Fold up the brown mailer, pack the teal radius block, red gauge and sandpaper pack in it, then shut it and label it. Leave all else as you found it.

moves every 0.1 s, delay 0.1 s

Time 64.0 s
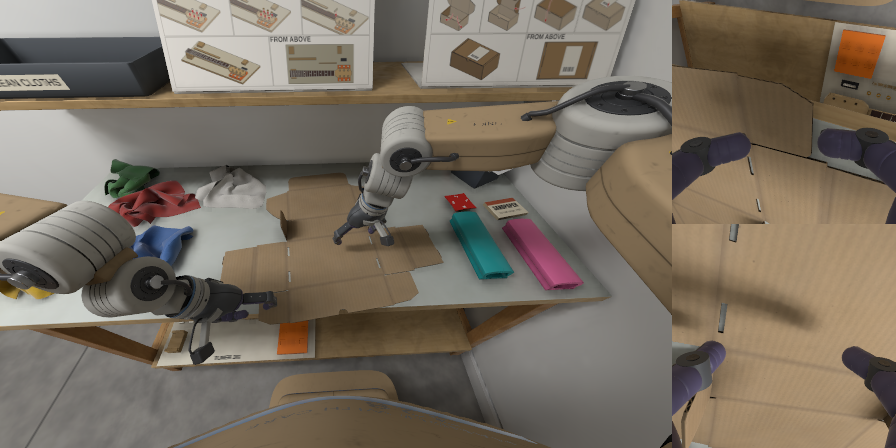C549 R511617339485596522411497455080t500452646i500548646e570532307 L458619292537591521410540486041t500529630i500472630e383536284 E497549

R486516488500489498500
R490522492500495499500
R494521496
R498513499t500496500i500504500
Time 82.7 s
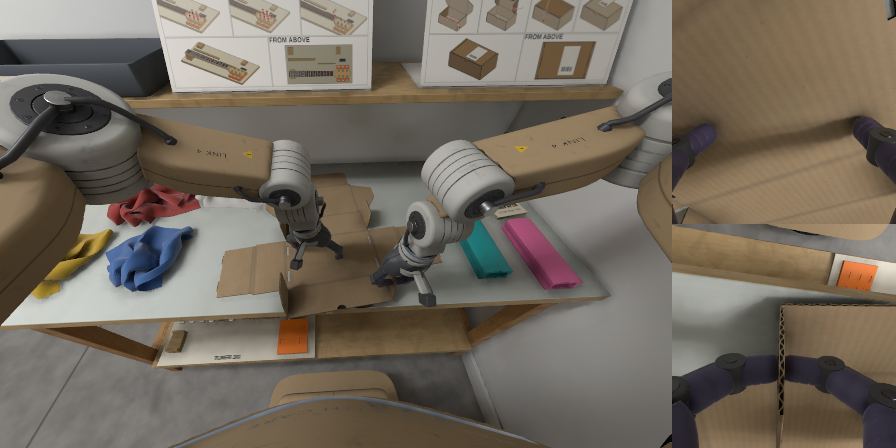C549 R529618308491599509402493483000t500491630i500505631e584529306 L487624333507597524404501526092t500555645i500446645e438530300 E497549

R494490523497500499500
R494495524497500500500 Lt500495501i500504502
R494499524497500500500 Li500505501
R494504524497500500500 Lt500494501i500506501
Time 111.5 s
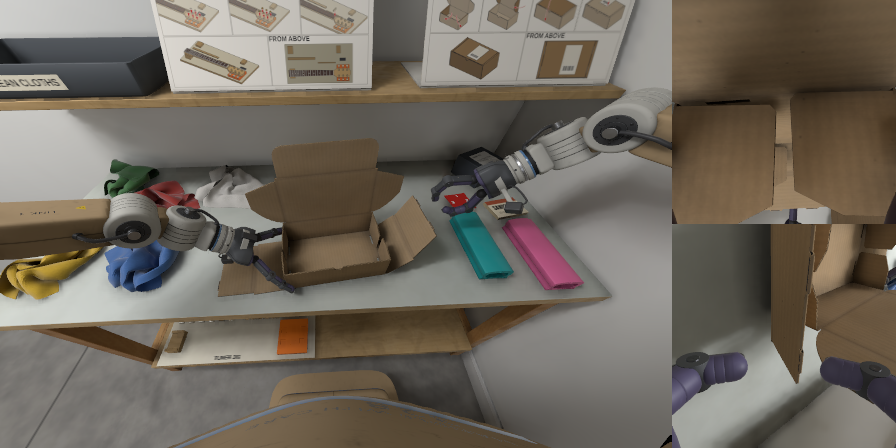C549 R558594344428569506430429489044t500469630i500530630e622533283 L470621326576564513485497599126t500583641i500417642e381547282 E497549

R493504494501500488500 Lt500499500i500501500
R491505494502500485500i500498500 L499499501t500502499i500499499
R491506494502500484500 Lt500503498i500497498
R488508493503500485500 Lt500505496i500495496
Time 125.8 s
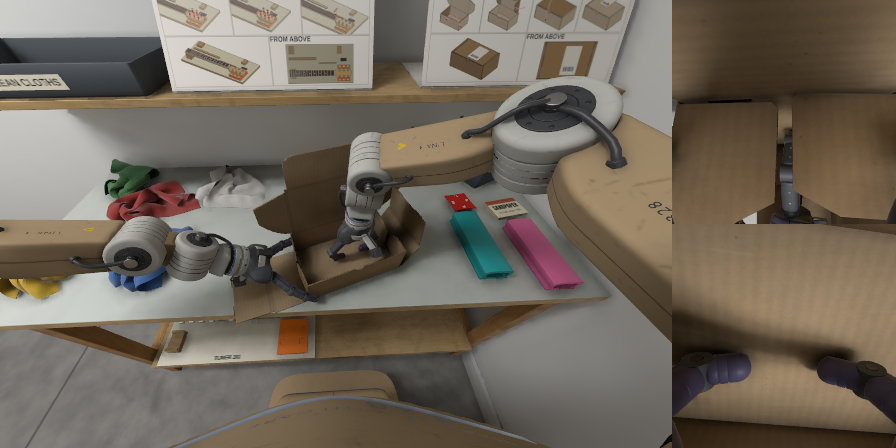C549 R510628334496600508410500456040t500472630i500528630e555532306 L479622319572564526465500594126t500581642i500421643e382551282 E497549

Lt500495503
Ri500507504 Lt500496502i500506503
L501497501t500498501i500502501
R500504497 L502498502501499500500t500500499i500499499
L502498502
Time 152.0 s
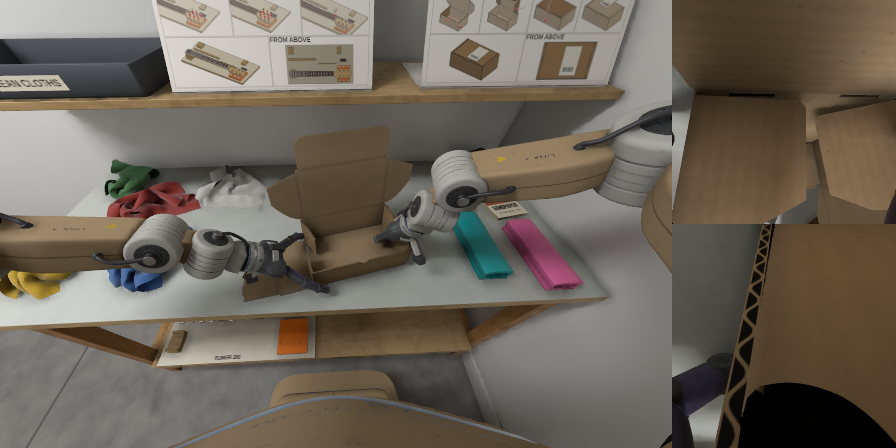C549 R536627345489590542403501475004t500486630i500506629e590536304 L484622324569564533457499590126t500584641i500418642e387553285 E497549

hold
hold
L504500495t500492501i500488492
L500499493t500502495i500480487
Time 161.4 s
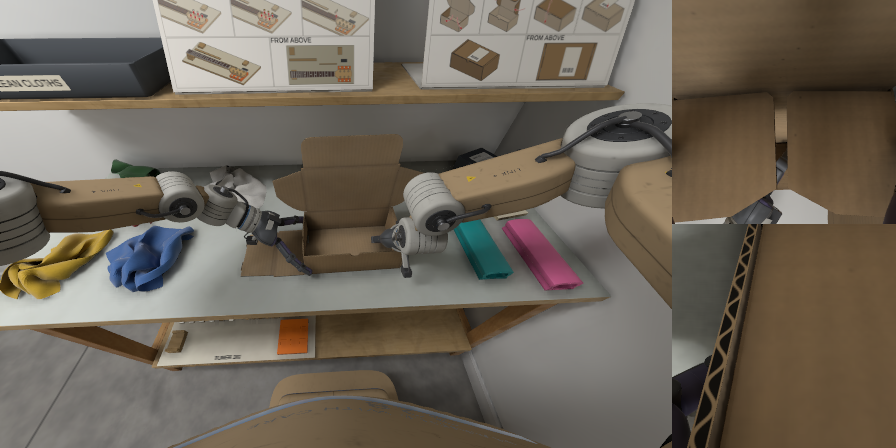C549 R537626344501581559400504497007t500484631i500508629e580538307 L481622337576564505494500600126t500580643i500418642e397549292 E497549

L504500499500501500500i500507503
Li500507503
L503500498t500494503
Li500506504
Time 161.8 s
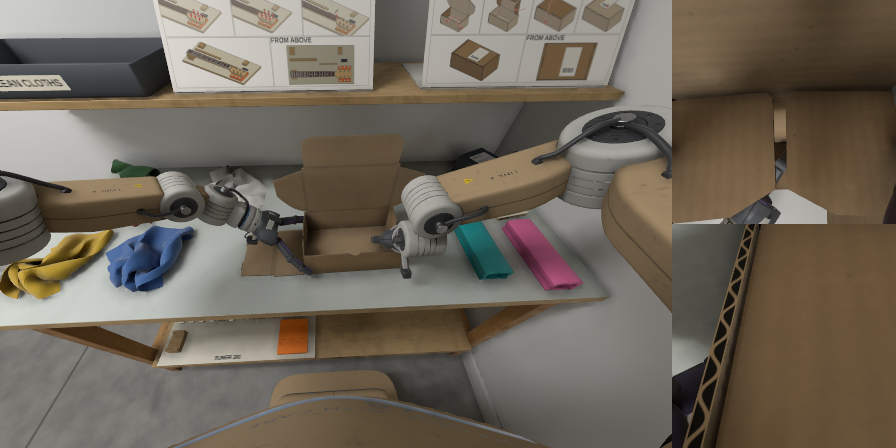C549 R537626344502580560400504497006t500484631i500507629e580539307 L481622337577564505494500600126t500579643i500417642e397549292 E497549

Li500506503
R501505498504497503500t500508496i500497498 Lt500496502i500505502
R501504498500497503500t500512493i500491494 Lt500499501i500502501
R501502498497497504500t500516490i500486490 Lt500501499i500499499
R500500499495498504500 Lt500503498i500497498
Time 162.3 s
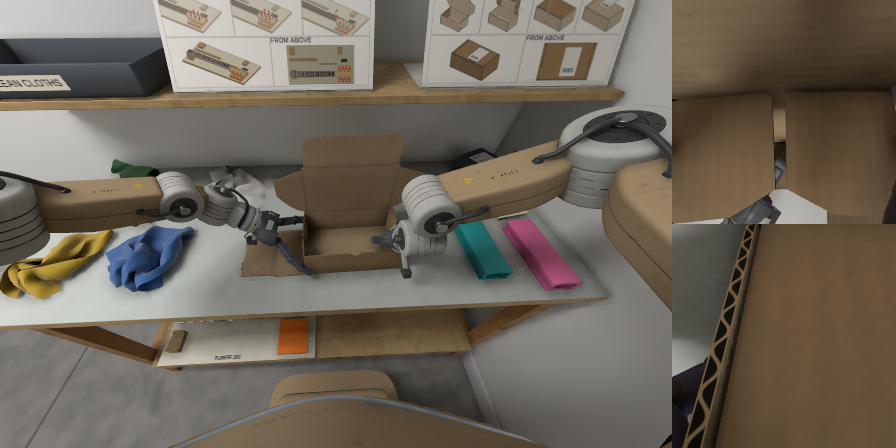C549 R537626344502581558400504497005t500485631i500506628e580538307 L481622337577564505494500600126t500580643i500416641e397549292 E497549

R500498499494498504500t500517490i500485491 L499498498t500504497i500496497
R499498498496498503500t500516490 L482489497t500518485i500484489
L464479496t500519483i500483487
R500499498i500484490 L454473495t500512489i500491493
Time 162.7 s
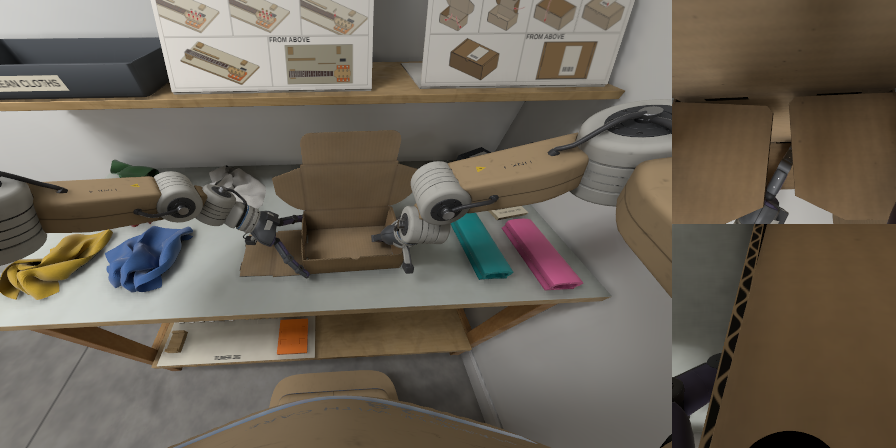C549 R536626344498586552400501495004t500486631i500507628e583537306 L479620336576564504494500600126t500588638i500409637e394548291 E497549

L456475494t500502498i500499499
Rt500514491i500486491 L473484496i500501501
Rt500513492i500487492 L490493498t500499502
Rt500509495i500493497 Lt500499501
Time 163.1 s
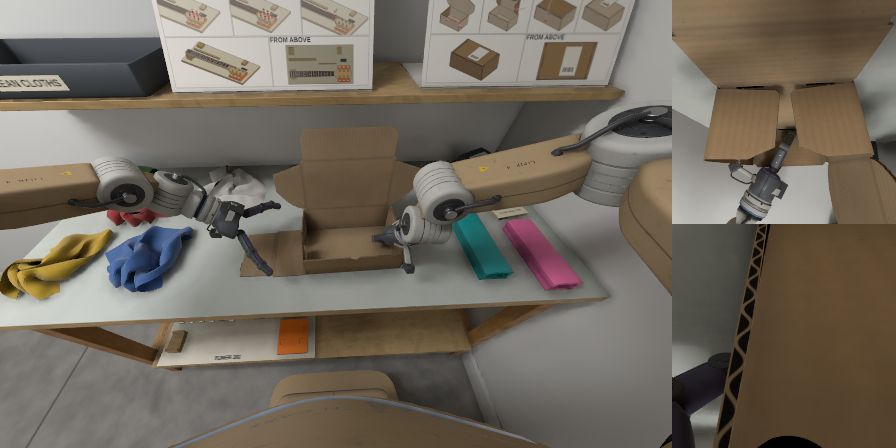C549 R536626344497586552400500495004t500486631i500507628e584537306 L463612335577564505494500600126t500599628i500400630e383541284 E497549

hold
R500499499500500500500t500510494i500491495
Rt500511493i500488493
Rt500513492i500487492
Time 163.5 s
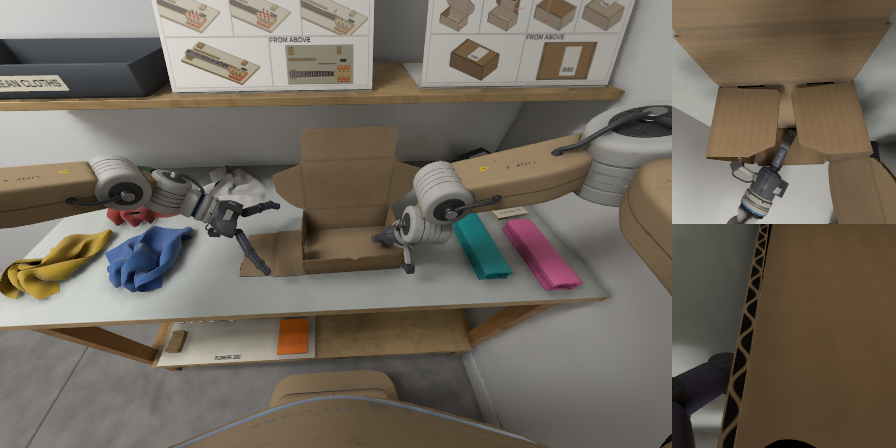C549 R536626344498586551400500495004t500486631i500507629e584537306 L462611335577564504495500600126t500598629i500401631e383541284 E497549

R501499499t500509494i500491495
Rt500508495i500493496
L501499499
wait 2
Lt500499501i500502501
Lt500493506i500507505
Lt500485512i500516511
Lt500480514i500521513
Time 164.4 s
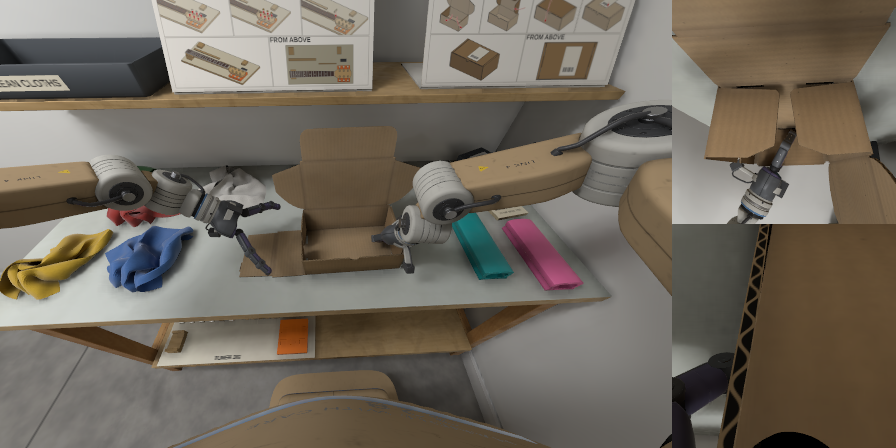C549 R536626344498586551400500495005t500486631i500508629e584537306 L462612335577564504495500600126t500596631i500403633e383541284 E497549

Lt500483511i500518511
hold
hold
hold
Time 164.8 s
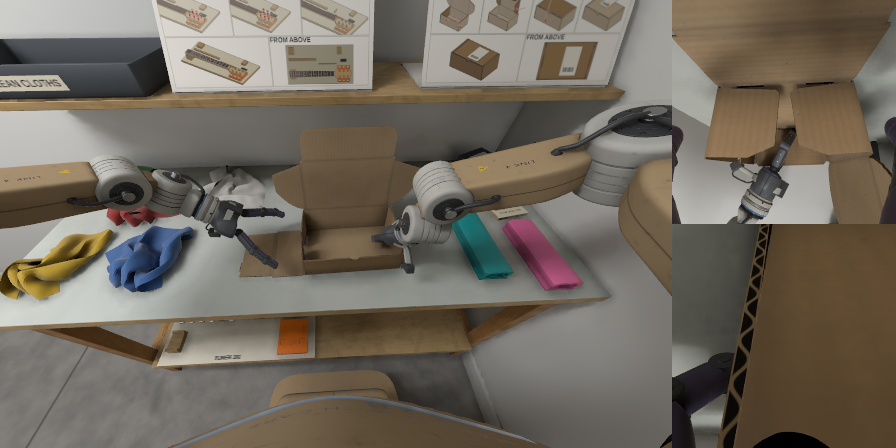C549 R536626344498586551400500495005t500486631i500508629e584537306 L462612335577564504495500600126t500576645i500424646e383541284 E497549

Li500501500
L499497498500497502500t500488500i500513500
L496495497499491505500
Ri500491495 L494493496499488507500t500490499i500510499e492488494
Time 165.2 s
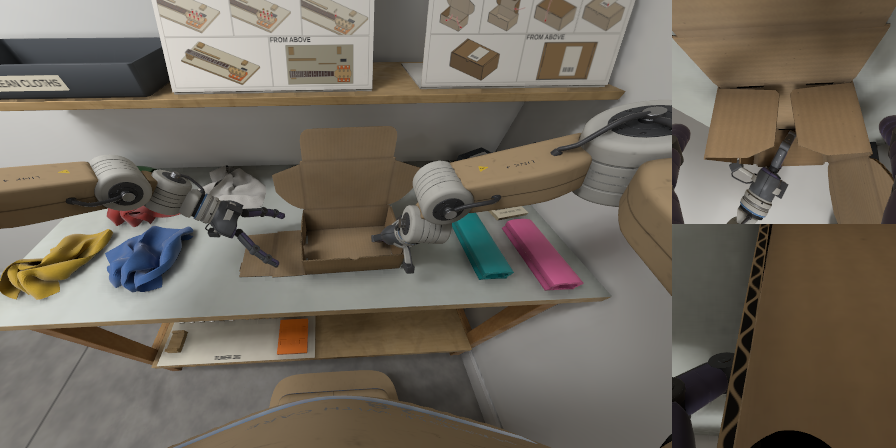C549 R536626344498586551400500495005t500486631i500508629e584537306 L462611335576565505493500600125t500571646i500429647e383541284 E497549

Ri500492496 L493492495499487508500t500493499i500510499
L494492495498486508500t500494500i500511500
L494492496498485508500t500494500i500512500
L494493496498486508500t500494500i500512498
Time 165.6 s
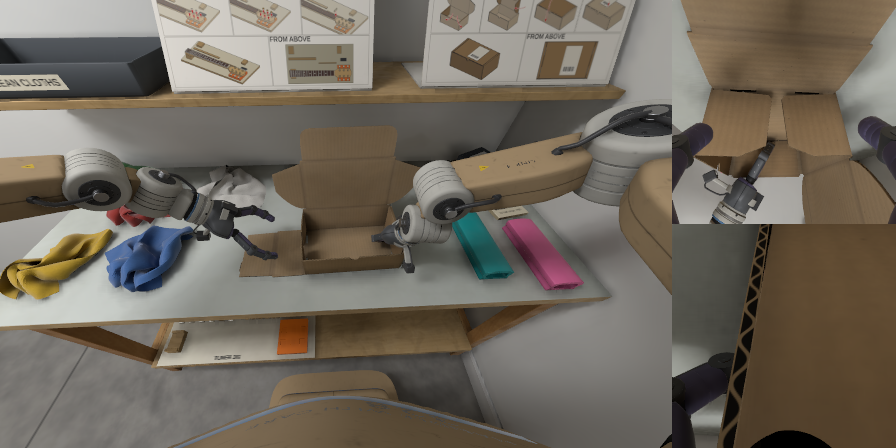C549 R536626344498586551400500495005t500486631i500508629e584537306 L459609334566573517474501597097t500558646i500445646e379535280 E497549

L494493496499487508500t500493500i500512494
L494494496499487508500t500492500i500513488
L494494496498486508500t500492499i500513486
L494495497498486508500t500492496i500511490
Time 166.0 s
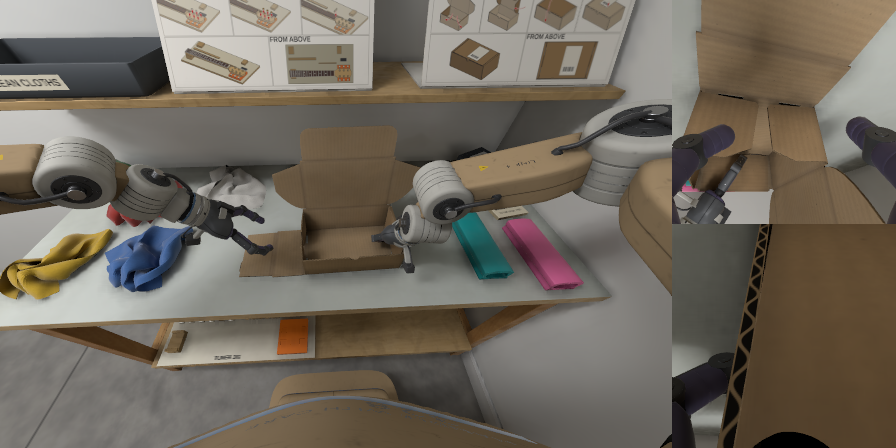C549 R536626344498586551400500495005t500486631i500508629e584537306 L456607333554580528456499590071t500549646i500461640e378531279 E497549

L495497497498486508500t500492492i500503495
L495498497498486508500t500491490i500502499
L495499497498486508500t500488491i500502499
L495499498498486506500t500490499i500510497
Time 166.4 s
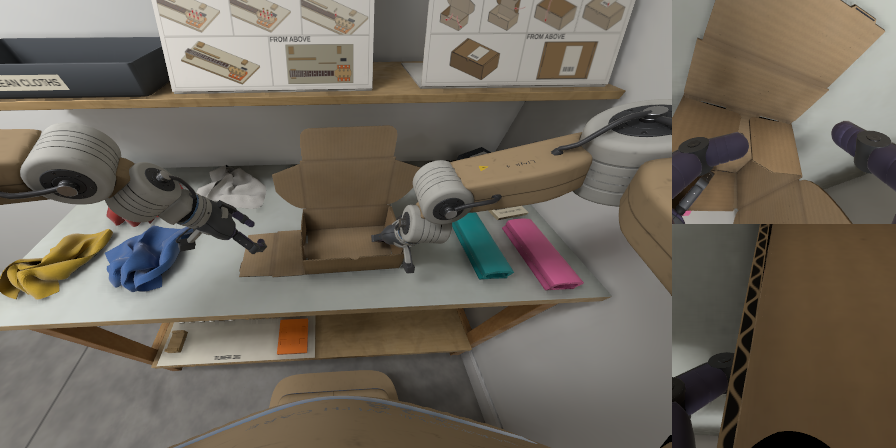C549 R536626344498586551400500495005t500486631i500508629e584537306 L452606332538586535438495578051t500538638i500470631e381527281 E497549

L495501499496486504500t500501500i500501500e514491509
L495502500494486502500t500502496
Rt500507496 L495504500494485501500t500501494
L495506500494485500500t500497496
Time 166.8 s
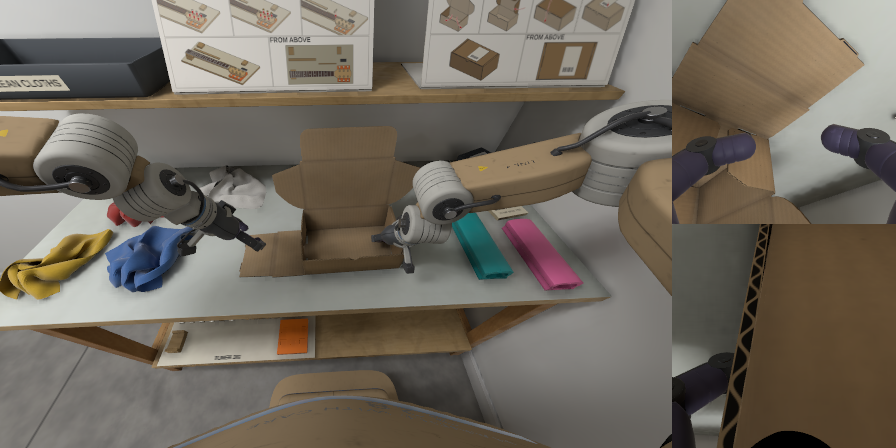C549 R536626344498586551400500495005t500486631i500508629e583537306 L450607332525590536424495565042t500533634i500474630e387524285 E497549

Rt500509494i500490494 L495507500494485500500t500497499
Rt500510494i500488493 L495508501494486500500t500500501i500503499
Rt500509494i500490494 L496509501494485500500t500499500i500499500
Rt500507496i500492496 L495509501494486500500
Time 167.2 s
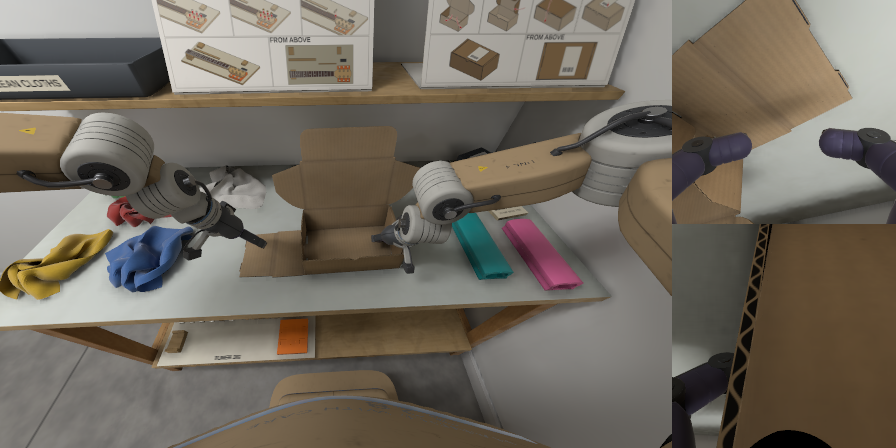C549 R536626344498586551400500495004t500487631i500508629e583537306 L447611333518593533412501547041t500530630i500473630e390525287 E497549

L496509501494485500500
Rt500508495i500491495 L495509502494485501500
Rt500507496i500492496 L496509502494486501500t500499500
L495510502494486500500
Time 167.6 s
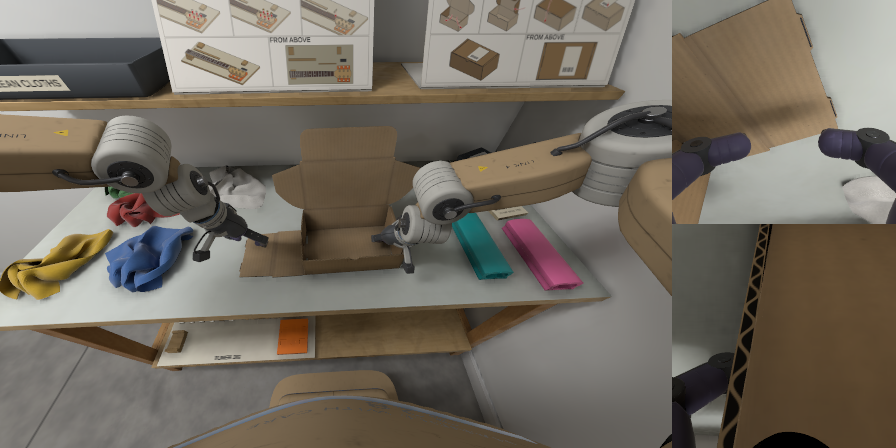C549 R536626344498586551400500495005t500486631i500508629e583537306 L445615333512595527404504527041t500529630i500472630e394527290 E497549

Rt500508495i500491495 L495510501495485500500
Rt500509494i500489493 L495509501495485500500e511504506
Rt500508495i500490494 L496509502494485500500
Rt500507496i500492496 L496506502495488500500
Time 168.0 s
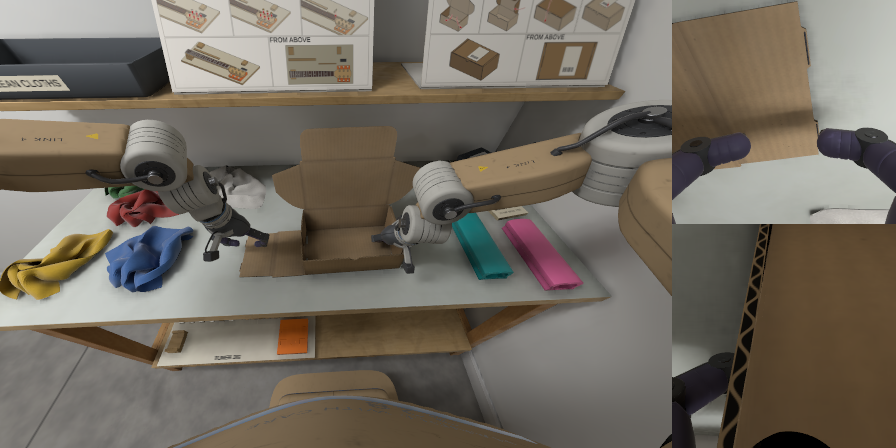C549 R536626344498586551400500495004t500486631i500508629e583537306 L442620334506598521400505505040t500528630i500472630e397529292 E497549

L498503500
Rt500508495i500491495
Rt500507496i500492496
hold
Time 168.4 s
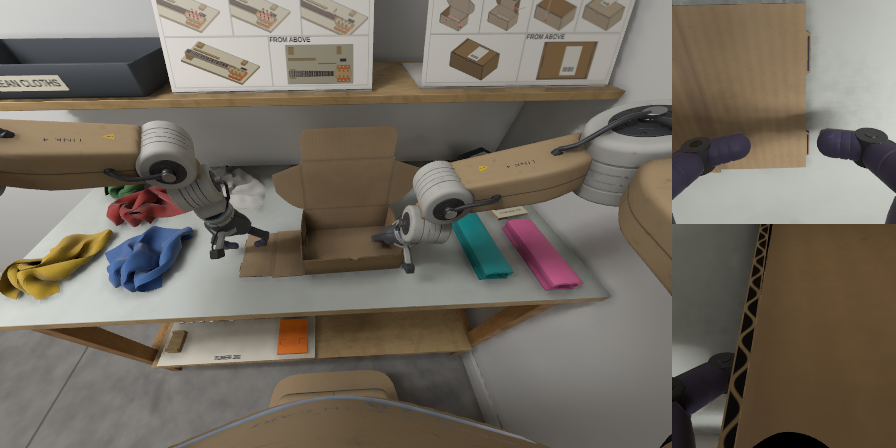C549 R536626344498586551400500495005t500486631i500508629e583537306 L441622335504598517400505494040t500528630i500472630e399530293 E497549

L501503498
L502512497500499500500
L502517497500498500500
L502515497501498500500
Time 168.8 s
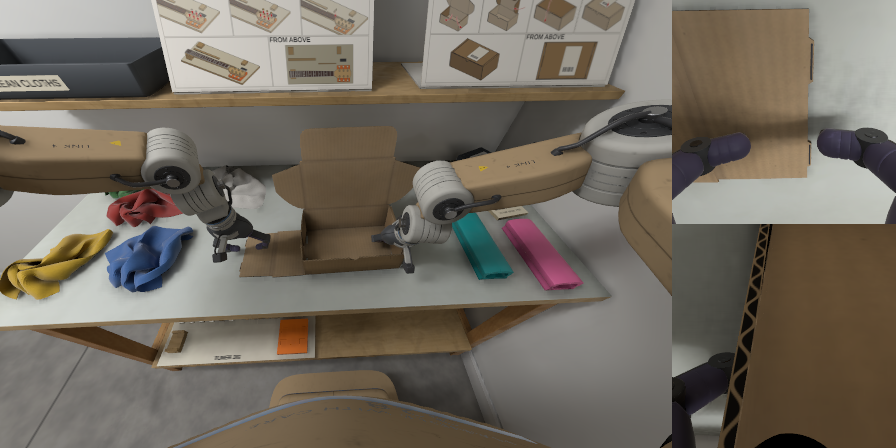C549 R536626344498586551400500495005t500486631i500508629e583537306 L442626334504598517400505493040t500528630i500472630e400532294 E497549

Rt500509495i500490494 L505509498
Rt500510494i500488493 L511503499500499500500
Rt500507496i500492495 L512500499500500496500i500499501
L507498499501500489500i500499502
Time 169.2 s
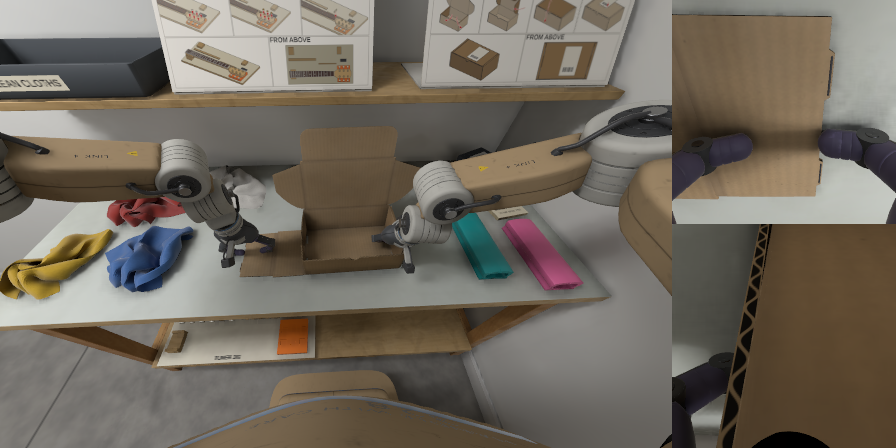C549 R536626344498586551400501495004t500486631i500507629e584537306 L444629334504598518401505491041t500530630i500473629e402535295 E497549

Rt500509495i500490494 L503496498501500482500
Rt500510494i500489493 L502495498501500479500t500496500
Rt500512493i500487492 L502495498502501479500t500495500
Rt500513492i500485490 L502495498502500479500t500494500i500500499
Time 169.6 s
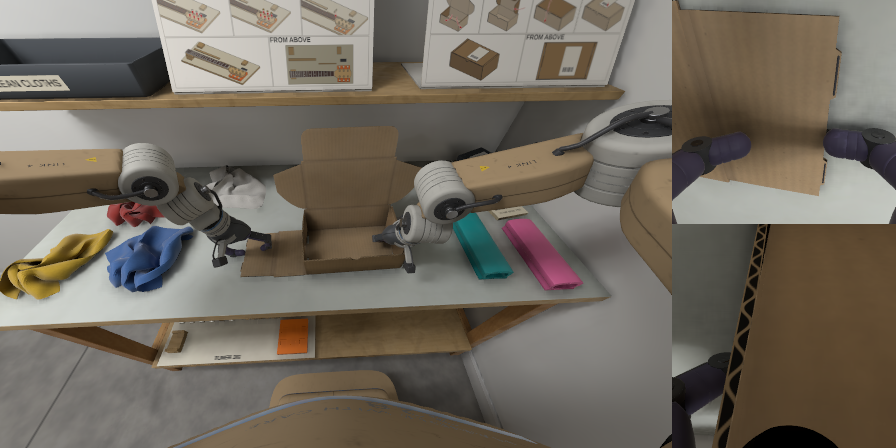C549 R537626344498586551400501495004t500486631i500507629e584537306 L445627334526595519404528491044t500532630i500472631e391537290 E497549

Rt500514491i500484489 L502496499502500480500t500493500
Rt500515490i500483488 L502497499501501481500
L502498499501501482500t500492499
L502498498502500484500e485511484
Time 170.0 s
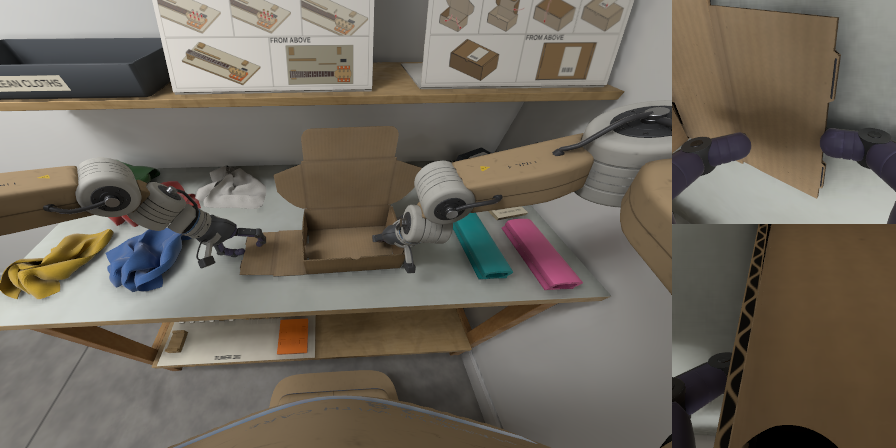C549 R537626344498586551400500495004t500486631i500507629e584537306 L444624335547586521414550492041t500530630i500472630e380542281 E497549

L505493498502500486500t500494500
L508484498501501489500
L514478499
L521477500500501500500t500496500
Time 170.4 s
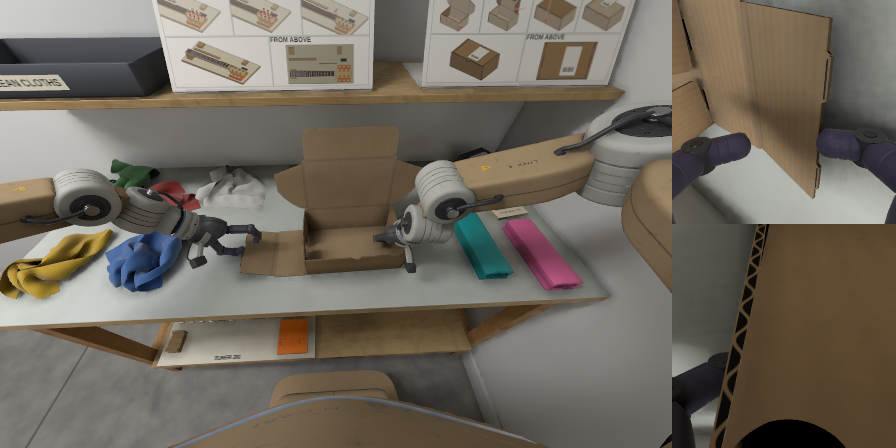C549 R537626344498586551400501495004t500486631i500507628e585537306 L445620334559578522422562493039t500527630i500472630e375544276 E497549

L528484501500501505500t500497501
L533493501500501509500
L530492502500500511500t500500501
L529483501499500513500t500501500
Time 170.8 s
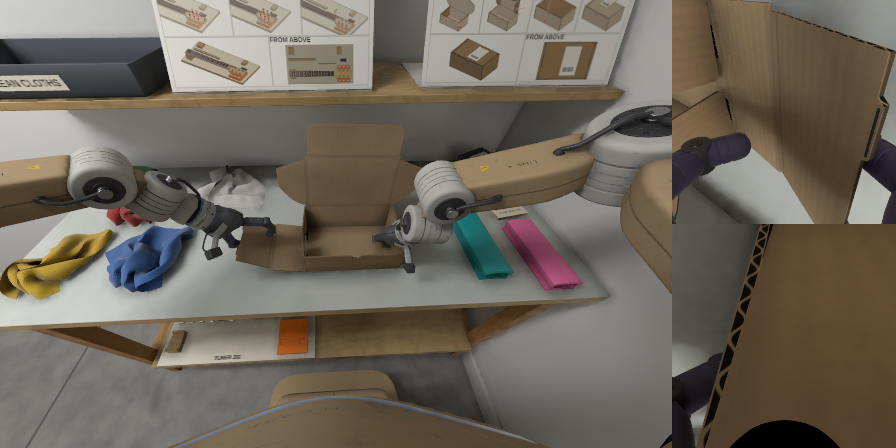C549 R536626344497586551400500495004t500486631i500507628e584537306 L455615335552583521416554493037t500525630i500472630e380540281 E497549

L532475501499500514500t500501500
L538471502499500515500t500501499e556465527
L544471502499500515500
L546475503499500514500
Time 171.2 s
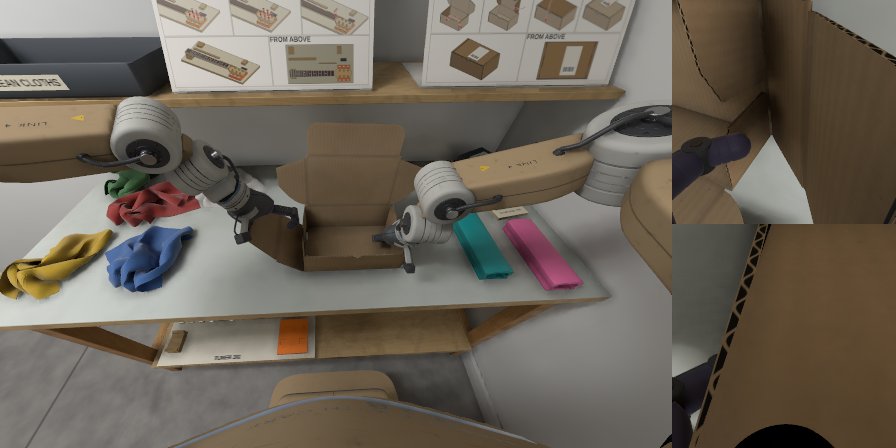C549 R536626344497586551400500495004t500486631i500507628e584537306 L469606336535592520407537493040t500528630i500472630e397529292 E497549

L548481502499500512500
L550488502499499512500
L547500502500499511500
L541515502500500509500
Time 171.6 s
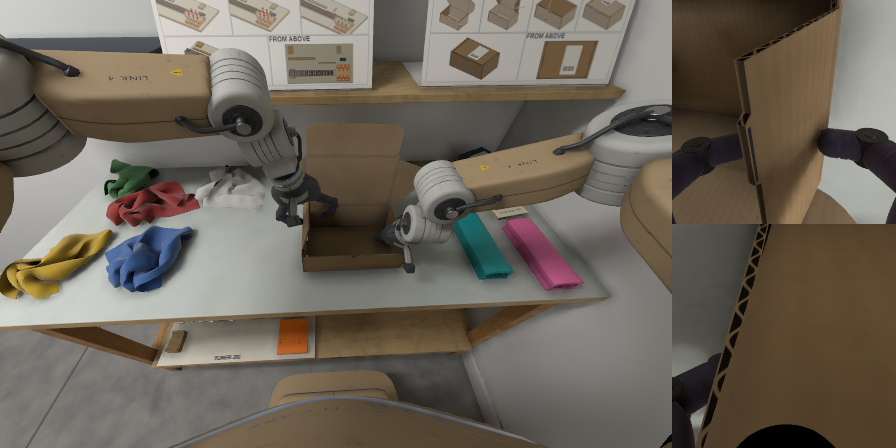C549 R536626344497586551400500495004t500486631i500507628e584537306 L487600338518597518402520491041t500530630i500472630e426520297 E497549

L524520500500501505500
L495512498501500500500
L472503497501500495500
L463500497501500493500e448500505
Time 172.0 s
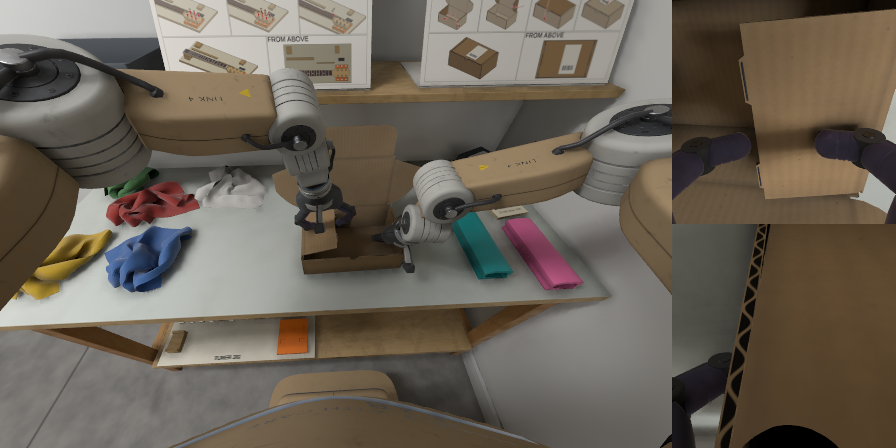C549 R536626344497586551400500495004t500486631i500507629e582537306 L492606338513597518401514492038t500526629i500472630e441523297 E497549

L465496497501500491500t500504501i500498500e444499500
L469487496501500487500
L471479496501500483500t500504501
L470476497501500481500t500503501
